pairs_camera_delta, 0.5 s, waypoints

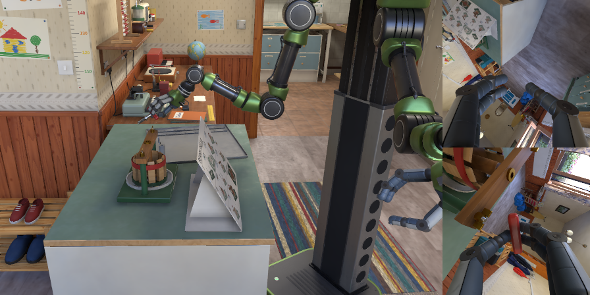R -278 -142 1640, -77 55 -34, -2 -54 -84, 10, tips 0 -15 144, 12 11 146, -12 12 146. L 324 113 760, -68 43 59, 12 86 -50, 30, tips 0 24 145, 12 -23 147, -12 -23 147. Base. Camera 790, 2 -92 -39

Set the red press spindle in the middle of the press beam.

R: position x=-2 y=+4 z=-41 rotation rx=+28.4 ry=-34.6 rz=-13.2 grip=-10 thumb thumb_x=+0 thumb_y=+24 thumb_z=-12 index index_x=+0 index_y=-21 index_z=-11 middle middle_x=+0 middle_y=-20 middle_z=-10 | L: position x=+1 y=+0 z=+0 rotation rx=+0.1 ry=+0.0 rz=+0.1 grip=+1 thumb thumb_x=+0 thumb_y=+0 thumb_z=+0 index index_x=+0 index_y=+0 index_z=+0 middle middle_x=+0 middle_y=+0 middle_z=+0 | base forward=+0 left=+0 turn_left=+0.0
